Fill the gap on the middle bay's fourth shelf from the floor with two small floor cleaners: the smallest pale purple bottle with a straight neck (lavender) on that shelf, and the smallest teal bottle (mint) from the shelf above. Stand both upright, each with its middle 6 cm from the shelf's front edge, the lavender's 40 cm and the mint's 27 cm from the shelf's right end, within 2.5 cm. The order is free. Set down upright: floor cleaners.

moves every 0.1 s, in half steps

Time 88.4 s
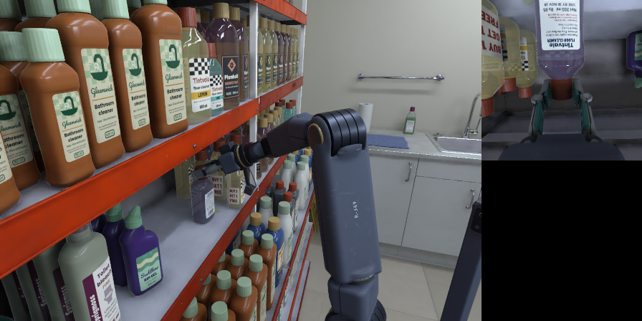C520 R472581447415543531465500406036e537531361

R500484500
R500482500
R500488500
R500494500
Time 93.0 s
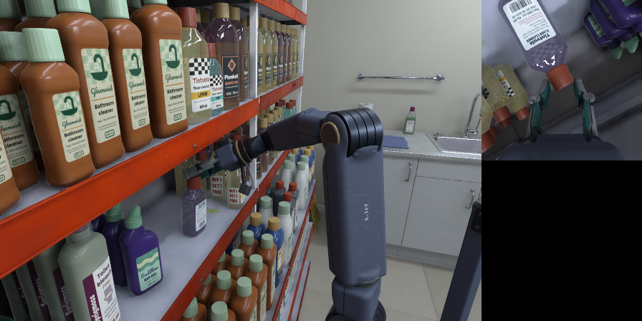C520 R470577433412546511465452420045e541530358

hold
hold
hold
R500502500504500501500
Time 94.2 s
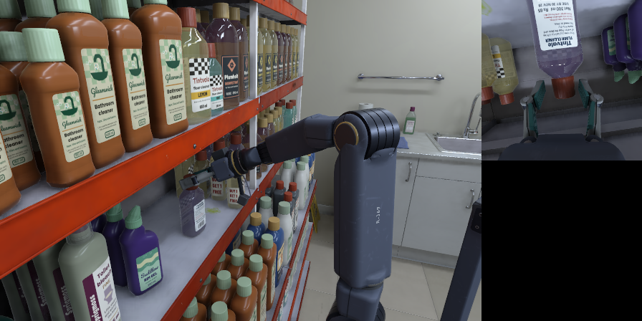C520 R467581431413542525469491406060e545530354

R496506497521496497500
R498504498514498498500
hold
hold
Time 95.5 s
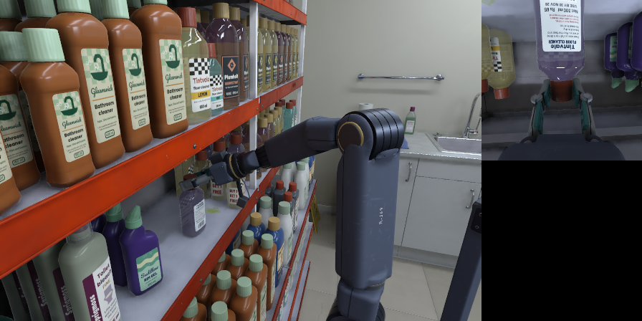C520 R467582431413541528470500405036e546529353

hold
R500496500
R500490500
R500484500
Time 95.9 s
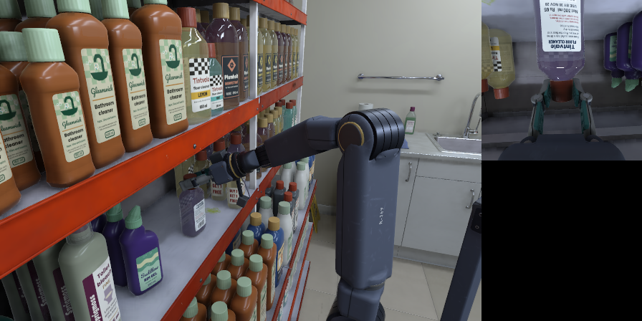C520 R467581431413541527470500405036e547529353

R500484500
R500488500
hold
hold
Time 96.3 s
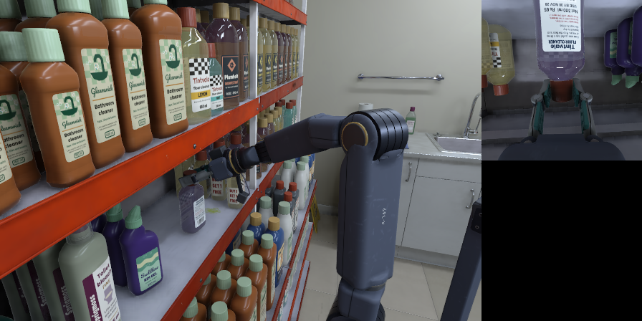C520 R466579431413541527470500405036e547529353

hold
R500498486
R499498467502502502500
R500498449502504502500
R499500439500504500500
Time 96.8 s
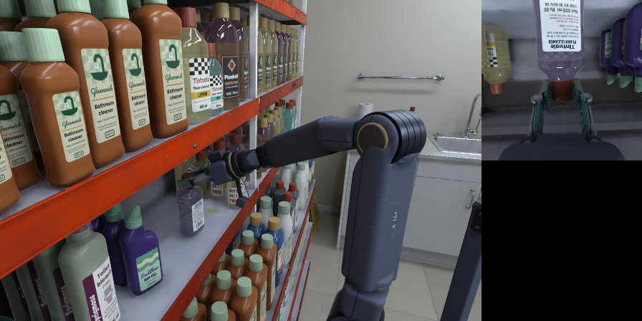C520 R466579424413540529468501405036e553529349

R499500439498504500500
R498498445
R498498459500502500500
R500500476
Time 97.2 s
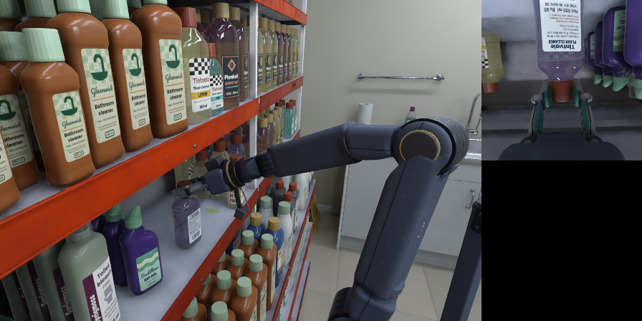C520 R466579413414540531466500406036e563530343

R500500488
hold
hold
hold
R500506500
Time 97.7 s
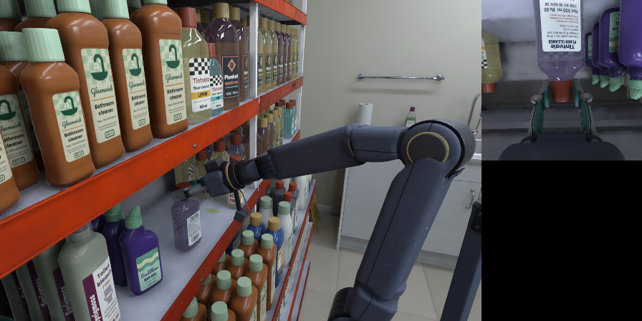C520 R466579411414540532466500406036e564531342

R500514500
R502516500
R500512500500500500520
hold
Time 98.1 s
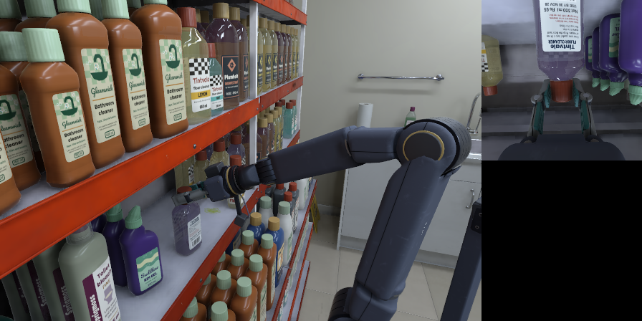C520 R466582411414540532466500406036e563530343

R500504500
hold
hold
hold
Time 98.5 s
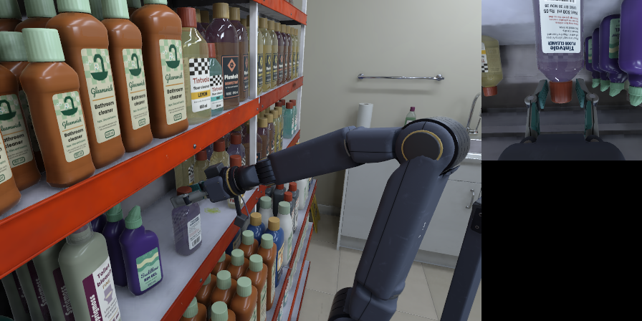C520 R466582411414540532466500406054e563530343

hold
hold
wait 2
R515494494
R534486487
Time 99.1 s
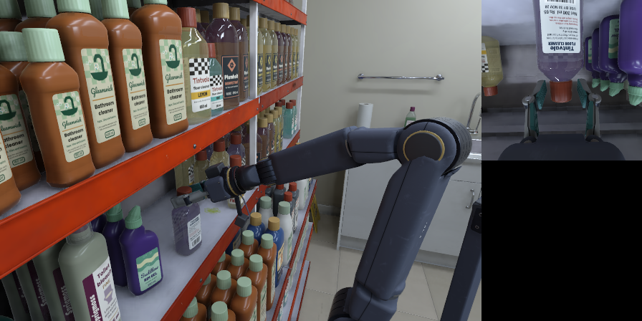C520 R468582411414540532466500406056e564531342

R558478478
R575468473
R581456476498500502500
R577444483
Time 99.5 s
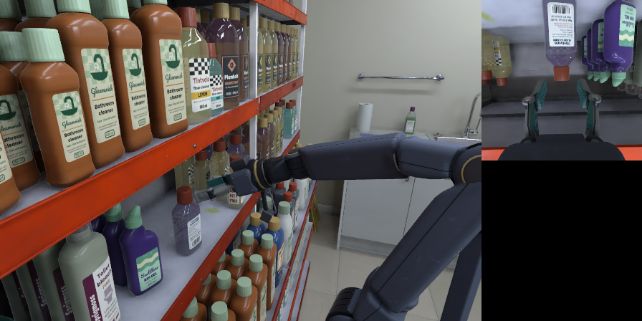C520 R481576406414540532466500406056e577536330

R565428496500500500500
R551416510502500500497
R535408522502500502497
R524404530501500504500
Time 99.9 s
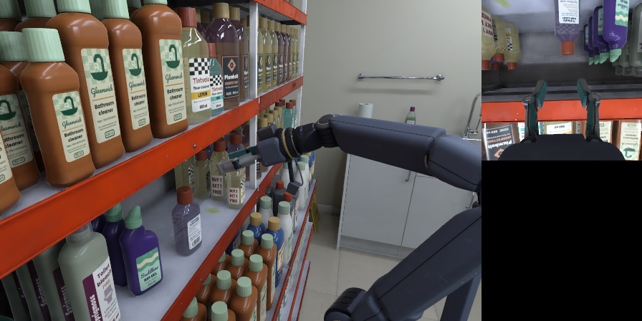C520 R494559406414539532465500406056e577538322

R513402536501500504500
R506402539501500504496
R504404539501500504500
R504404539501500506500
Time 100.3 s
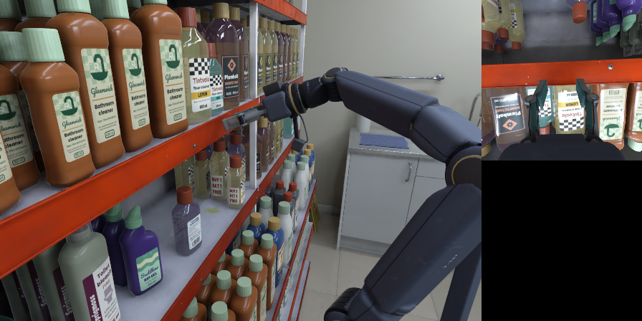C520 R497537414413537532465500406052e571534329

R504404541503500507500
R502404541503500507497
R502404539
R504406539501500504500
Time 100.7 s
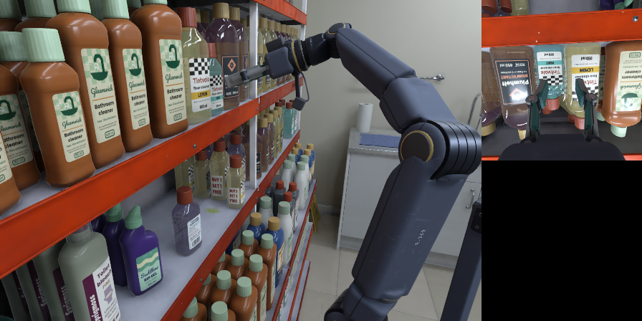C520 R498514424412534533465499406049e561530341

R503418535503500507500
R500434528
R499452520
R498470512
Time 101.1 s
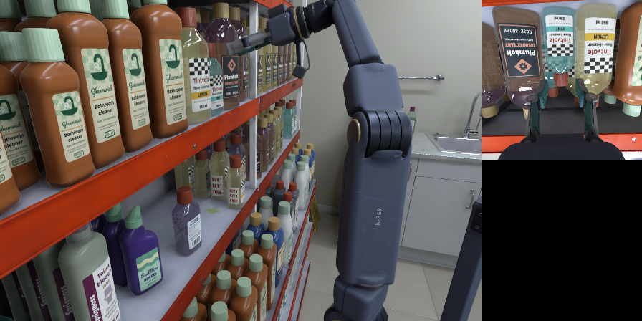C520 R499500430411532533465500406049e549529355

R499486508
R497496504
hold
hold
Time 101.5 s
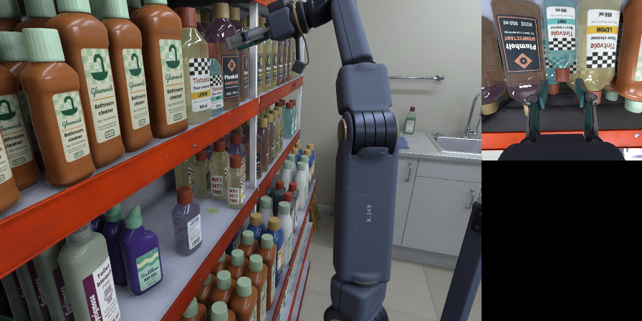C520 R499497431411531533465500406049e547530357

R485506506
R470510514502498500500
R455512519
R446510522
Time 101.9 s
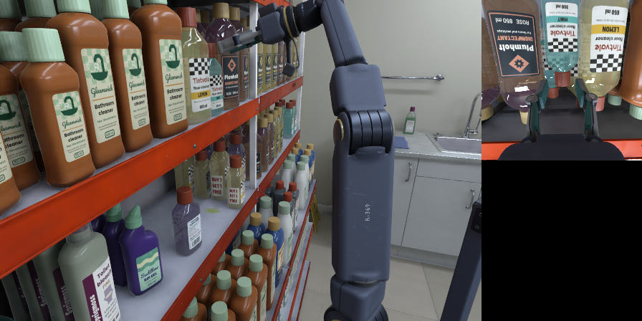C520 R494498433411531533466500406049e545530358

R451506519
R459504516500500500484
R468502511
R476500509
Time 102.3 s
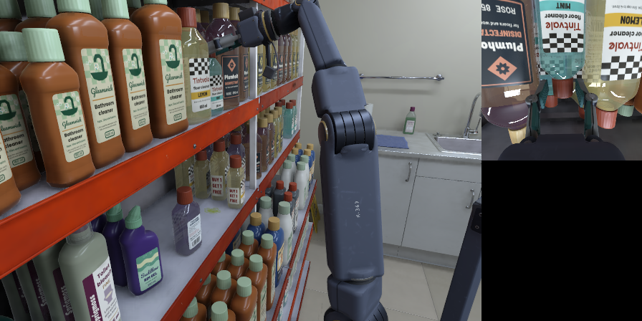C520 R483500437411531532466500406049e541531362

R489500504
R498500502
hold
R500502500500502500490
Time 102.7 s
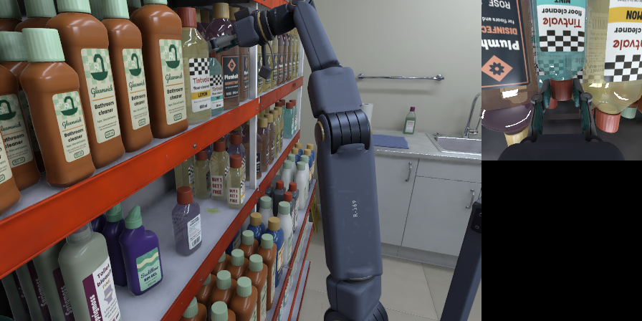C520 R482500438410531532466500406036e540531363

R500502500500502500490
R500502502500500500490
hold
R500500502
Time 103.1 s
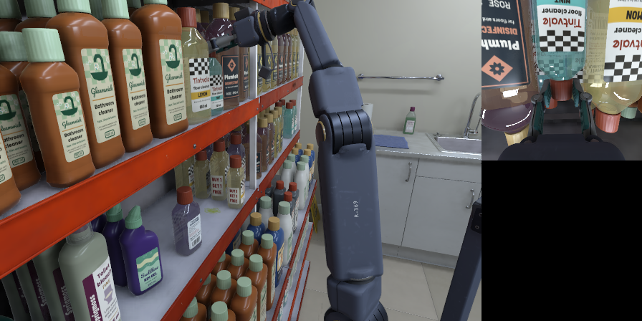C520 R482500437411530533466500406036e540531363

R500494502
R500486500
R502476498
R502476500
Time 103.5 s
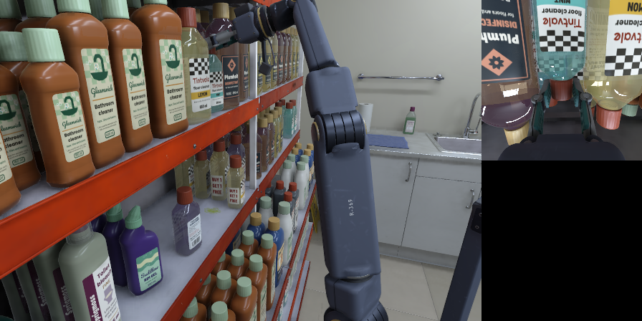C520 R482497438411531533465500406036e539532366

R500486500
hold
hold
R500498498
hold
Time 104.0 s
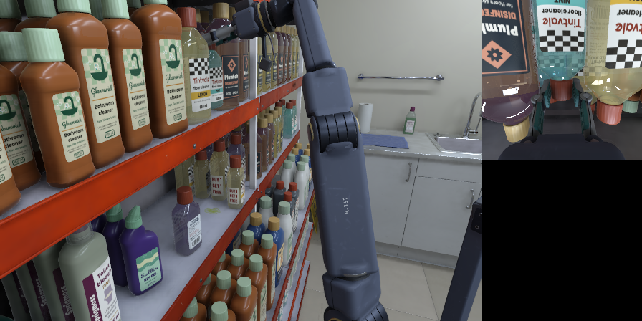C520 R482496438411531533466500406036e538533368

hold
hold
R517496493
R539494486
R564490477
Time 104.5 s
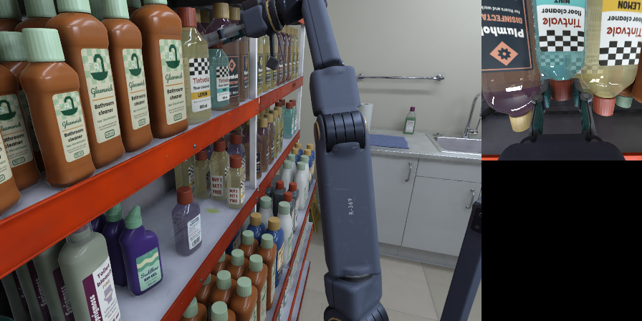C520 R486495436411530533466500406036e540532366

R579492472498500500500
R579498470
R569512474500500500500
R553540482
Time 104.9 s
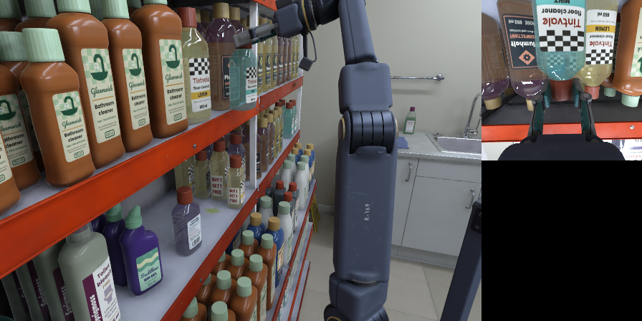C520 R504496430410530533466500406036e547530358

R536568487
R517590494
R504602501
R500606502
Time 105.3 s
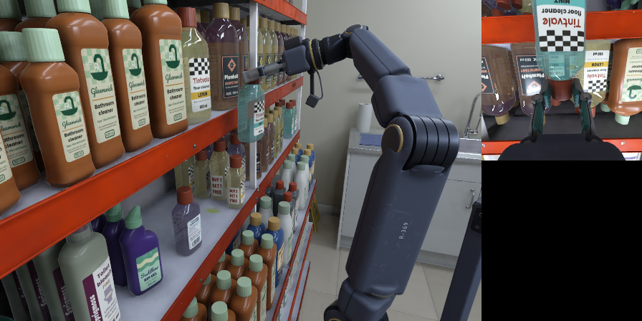C520 R507517429410530533466500406036e558530343

R500604502
R500604502
R497606504
R497604504
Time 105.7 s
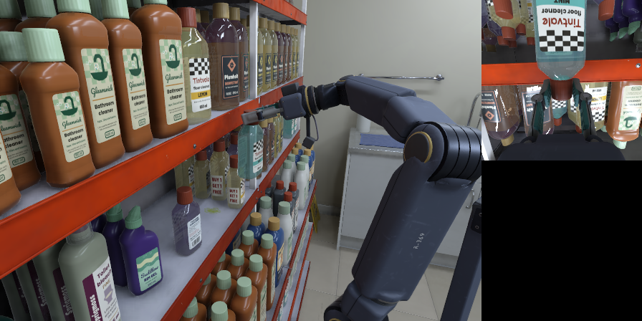C520 R507541430410530533466500406036e563531337

R495602503
R487600508
R476598513
R459588518
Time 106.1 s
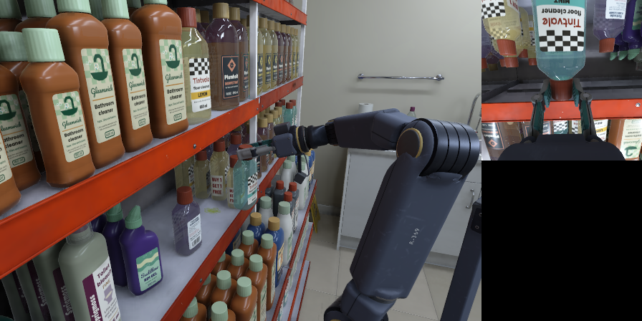C520 R502564432410530533466500406036e562530340

R442574524
R429556528
R423538529500500500500
R425526527
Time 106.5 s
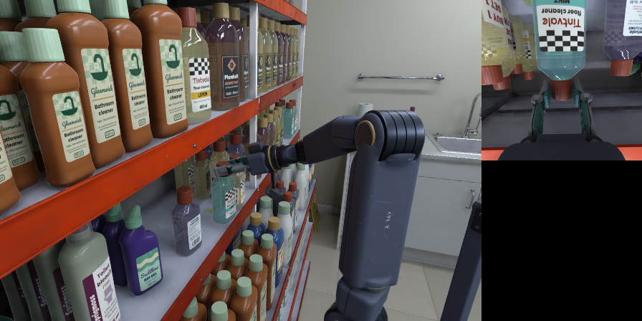C520 R486576438411531532466500406036e552529350

R434518524
R453508519
R470502512
R485498506
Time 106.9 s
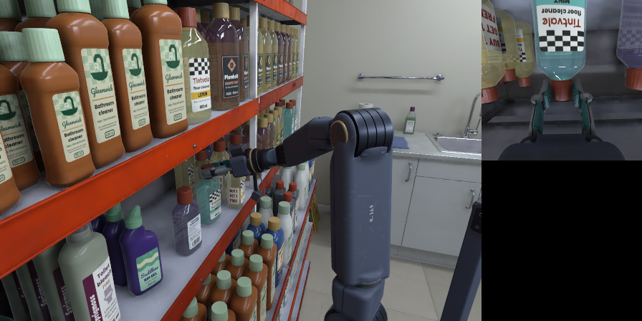C520 R478578441411531533466500406036e544530357

hold
hold
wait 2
R500506500
R500514500
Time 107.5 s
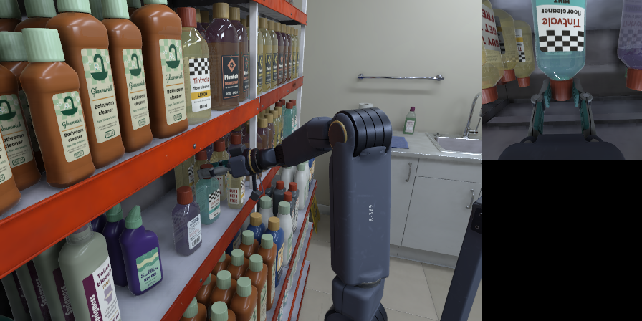C520 R477579441411531533466500406036e544530357

R500516498
R500512500500500500520
hold
hold
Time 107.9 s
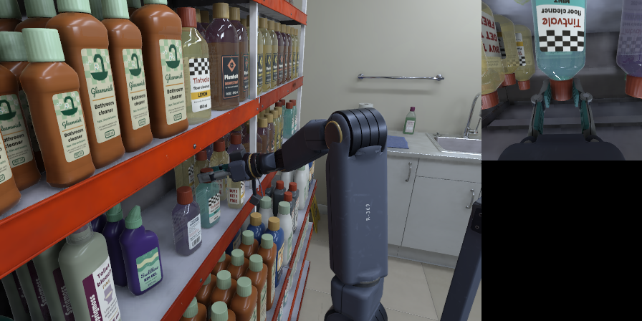C520 R477581441410530533466500406036e543530358

hold
hold
hold
hold
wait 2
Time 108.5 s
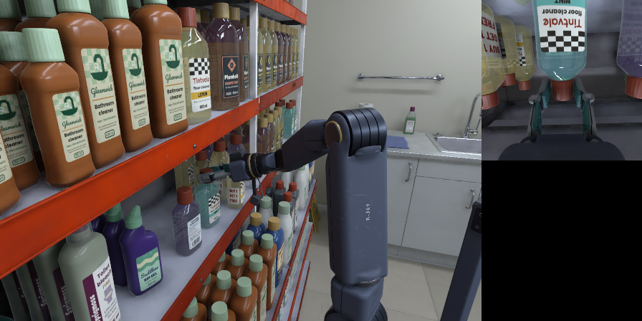C520 R477581441411531533466500406041e543530358

hold
hold
hold
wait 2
R515496492
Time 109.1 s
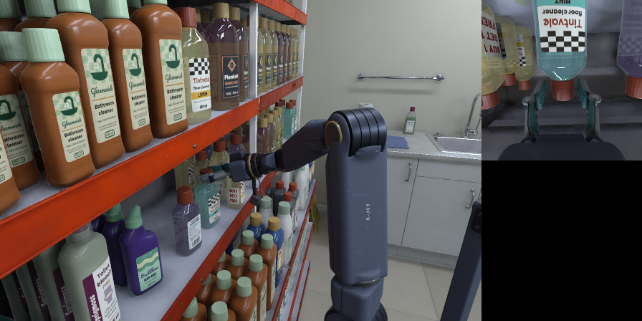C520 R477581441411531533466500406056e543530358

R534490487
R553482482
R566478476
R565478473
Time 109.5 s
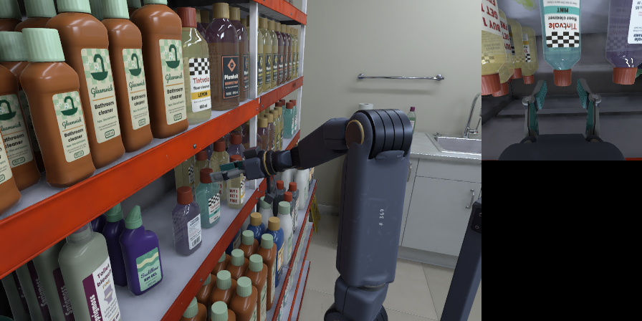C520 R488578437411530533465500406056e550529352

R556480478
R541486484
R528492490
hold
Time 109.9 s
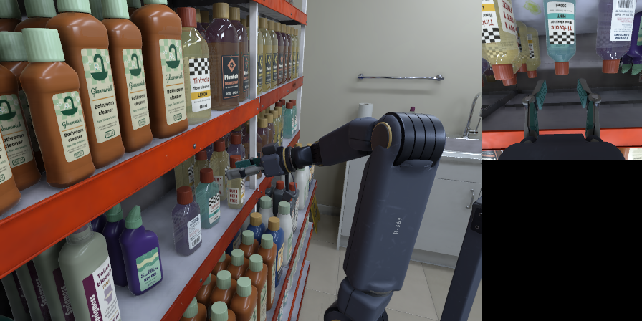C520 R498575434411530533466500406056e556529346

hold
R500500500
hold
hold
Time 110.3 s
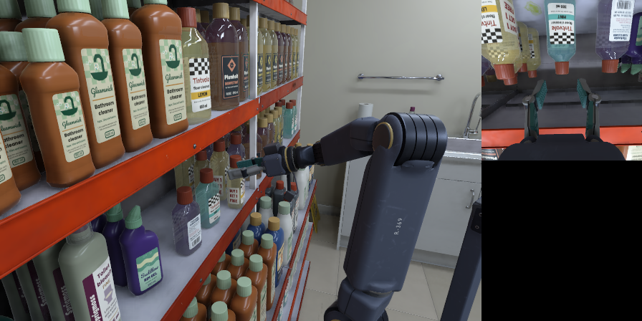C520 R498575434411531533466500406056e556529346

hold
hold
hold
hold
